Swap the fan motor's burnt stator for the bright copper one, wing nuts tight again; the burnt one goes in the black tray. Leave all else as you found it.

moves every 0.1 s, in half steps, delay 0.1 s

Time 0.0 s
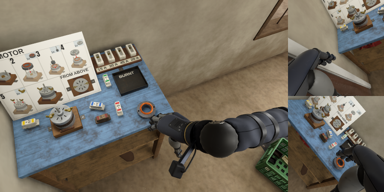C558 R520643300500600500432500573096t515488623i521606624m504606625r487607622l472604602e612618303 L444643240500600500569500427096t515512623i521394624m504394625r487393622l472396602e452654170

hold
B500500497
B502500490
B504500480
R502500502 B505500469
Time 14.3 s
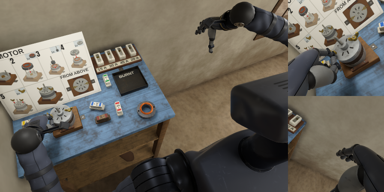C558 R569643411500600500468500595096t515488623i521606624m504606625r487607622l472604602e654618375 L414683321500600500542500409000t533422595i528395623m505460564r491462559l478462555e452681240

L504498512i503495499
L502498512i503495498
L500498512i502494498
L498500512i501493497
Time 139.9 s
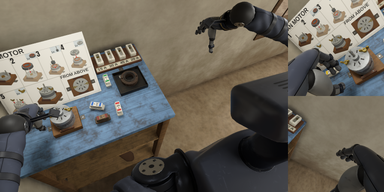C558 R569643411500600500468500595096t515488623i521606624m504606625r487607622l472604602e654618375 L412668323500600500541500409027t519472625i524429626m506432625r490460566l478461560e443608225

Lt544450468i502440479m499430487r494449553l492478540
Lt518443458i501453475m498436476r492405529l481435535
Lt494455465i500475481m498464479r494414498l479424509
Lt486474479i500489490m499487489r499453482l488446487
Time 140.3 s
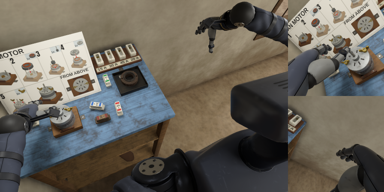C558 R569643411500600500468500595096t515488623i521606624m504606625r487607622l472604602e654618375 L412668323500600500541500409037t570413586i527365605m505356612r483387618l465417605e443608225

Lt491492495i500497497m500498498r501487491l498480488
Lt497503505i501506506m500520513r502507505l501497497
Lt494511513i502517514m500576517r503554517l503518511
Lt486517516i502521516m501603479r506594490l512562509
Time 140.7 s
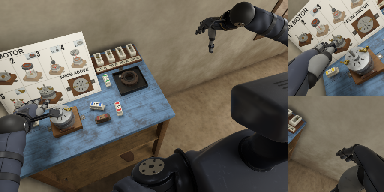C558 R569643411500600500468500595096t515488623i521606624m504606625r487607622l472604602e654618375 L412668323500600500541501409021t557400579i527363604m504366617r484369610l459384591e443608225

Lt478518512i501522514m501577442r506583449l517577475
Lt482513507m501530448r503540440l513553453
Lt490507502i500508504l508517462
Lt498503501m500500493l503500486
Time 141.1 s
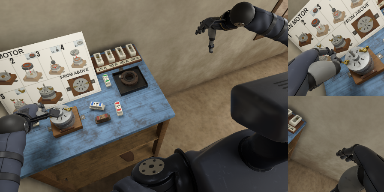C558 R569643411500600500468500595096t515488623i521606624m504606625r487607622l472604602e654618375 L412668323500600500541501409000t534420594i529388620m505460570r490463564l477464564e443608225

Lt500502500i500502501m500499495l501499495
L508500506l500499496
L522504514l500500498
L542508526t499500500l500500499
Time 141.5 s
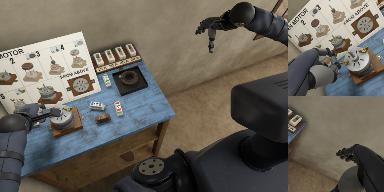C558 R569643411500600500468500595096t515488623i521606624m504606625r487607622l472604602e654618375 L413668324500600501541501409000t533422595i529390621m505459564r490463559l478463555e443608225

L562510540
L568518544
L562530540
L544542528
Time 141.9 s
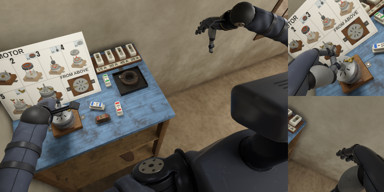C558 R569643411500600500468500595096t515488623i521606624m504606625r487607622l472604602e654618375 L425671332500600500541500409000t532422595i529390622m505459564r490463559l478463555e439610229

L522550512
L506548502
L502536500
L500522500
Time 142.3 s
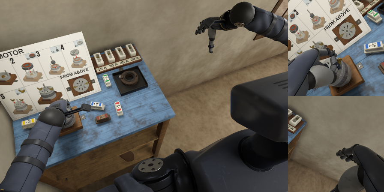C558 R569643411500600500468500595096t515488623i521606624m504606625r487607622l472604602e654618375 L430681335500600500541500409000t532422595i529390622m505459564r490463559l478463555e436615233

L500508500
L500502500498500500500
hold
hold
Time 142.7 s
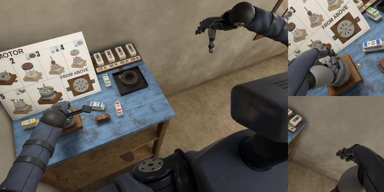C558 R569643411500600500468500595096t515488623i521606624m504606625r487607622l472604602e654618375 L430683335500600500541500409000t532422595i529390622m505459564r490463559l478463555e436615234

hold
L502498498
L506498496
L510500494
L512500494
L510500492
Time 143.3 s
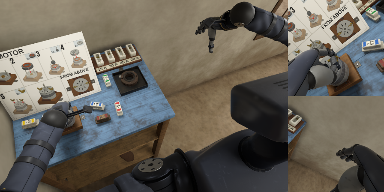C558 R569643411500600500468500595096t515488623i521606624m504606625r487607622l472604602e654618375 L431683334500600500541500409000t532422595i529390621m505459564r490463559l478463555e436615234

L508500490
L508500490
L508500488
L506500486i501505502
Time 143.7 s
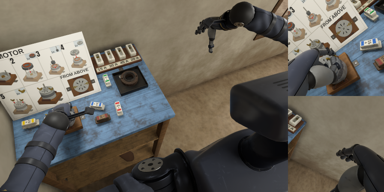C558 R569643411500600500468500595096t515488623i521606624m504606625r487607622l472604602e654618375 L432683333500600500541500409000t532422595i528386620m505459564r490463559l478463555e437613233

L502500486i501506502
L498500486i500507502
L496500486i499507502
L494500486i498506502
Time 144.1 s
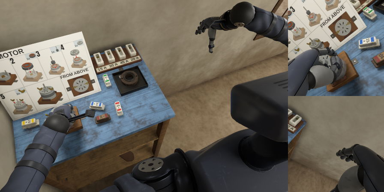C558 R569643411500600500468500595096t515488623i521606624m504606625r487607622l472604602e654618375 L433683331500600500541500409000t532422595i531388620m505459564r490463559l478463555e438611231

L492500490i498505502
L490500492i497505502
L486500492
L486500492i497503501
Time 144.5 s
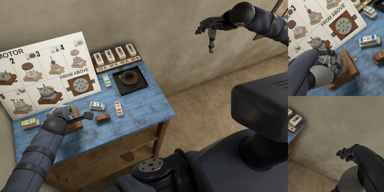C558 R569643411500600500468500595096t515488623i521606624m504606625r487607622l472604602e654618375 L432683329500600500541500409000t532422595i530392622m505459564r490463559l478463555e439609230

L486500496i497502501
L486500498
L486502500i497499500
L486502502i497498500
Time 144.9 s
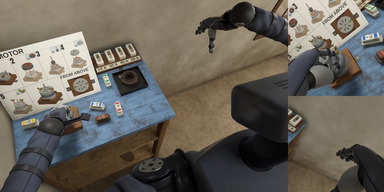C558 R569643411500600500468500595096t515488623i521606624m504606625r487607622l472604602e654618375 L429683328500600500541500409000t532422595i529395623m505459564r490463559l478463555e440609229

L486500506i497497499
L488500508i498497499
L490500508
L494500510i500495499
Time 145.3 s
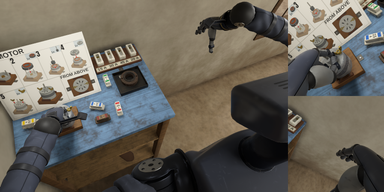C558 R569643411500600500468500595096t515488623i521606624m504606625r487607622l472604602e654618375 L427683329500600499541500409000t532422595i527396623m505459564r490463559l478463555e439610230

L496500512i500494498
L496500512i501495498
L498500512
L500500514i502493498
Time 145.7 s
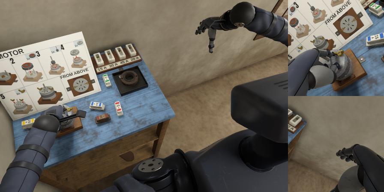C558 R569643410500600500468500595096t515488623i521606624m504606625r487607622l472604602e654618375 L426683330500600499541500409000t532422595i527395623m505459564r490463559l478463555e438611231

L504500514i502492497
L508500512i502493497
L510498510i502494497
L510498510i503494497
